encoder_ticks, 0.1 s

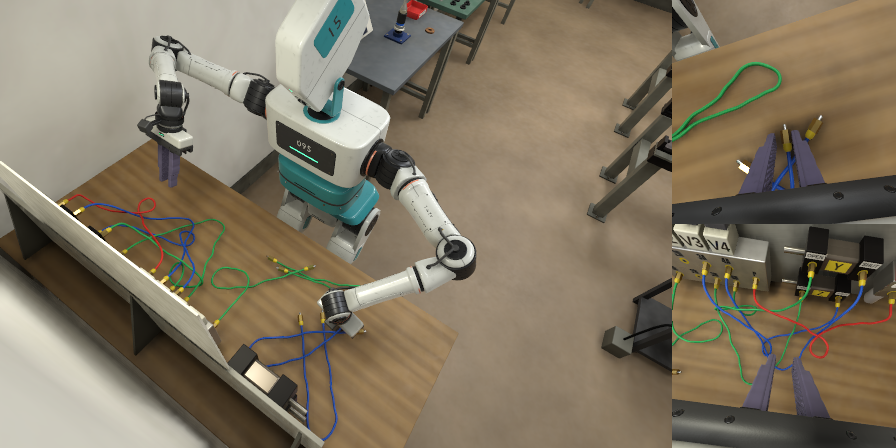R joints 129 74 -104 130 -84 90 55, 401 -300 240, 35 0 -94, 0 -100 0, 26. L joints 102 58 -123 103 -80 81 -149, 374 330 17, -27 5 -96, 18 98 0, 25. Torso joints 329. Base. Camera 767 444 1095, -51 -26 -82, -56 83 9
3514,2890,868,3523,1094,3070,2675,26,3214,2703,654,3225,1140,2964,353,25,329,0,0,2048

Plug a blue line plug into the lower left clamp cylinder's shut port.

3514,2890,868,3524,1094,3070,2675,26,3210,2699,656,3211,1142,2965,342,0,329,0,0,2048
